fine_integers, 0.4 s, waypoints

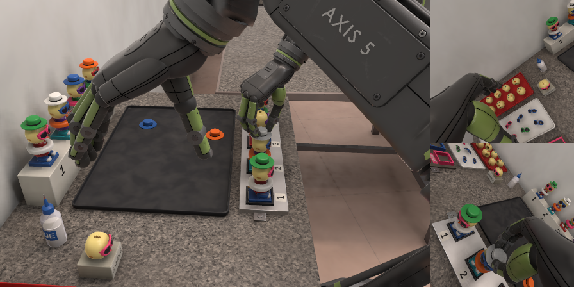R 358 -70 111, 1 2 -100, 86 51 2, 18, tips 15 30 124, 24 62 125, 7 63 125, -10 42 56, -22 42 51. L 497 308 303, 0 0 -100, -100 0 0, 96, tips 15 12 123, 21 -106 124, 4 -106 125, -13 -107 122, -28 -104 102. Base. Camera 398 653 530, 7 -84 -54, -100 -8 0
35755,-7002,11114,-15613,-27254,-298,1756,1506,2971,12370,2374,6204,12451,657,6251,12467,-994,4226,5604,-2185,4197,5097,49652,30800,30289,22222,-22202,-12,9600,1503,1196,12309,2112,-10565,12424,398,-10619,12530,-1256,-10690,12154,-2814,-10437,10222,0,0,0

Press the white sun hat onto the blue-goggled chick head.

35896,-7061,11202,-15639,-27205,-202,322,1613,4205,12022,2271,5603,12270,625,5786,12317,-951,4110,5698,-2149,4197,5084,49814,30857,30204,22219,-22204,-23,9600,1501,1195,12310,2112,-10563,12425,398,-10616,12531,-1257,-10692,12153,-2815,-10435,10223,-24,-65,2
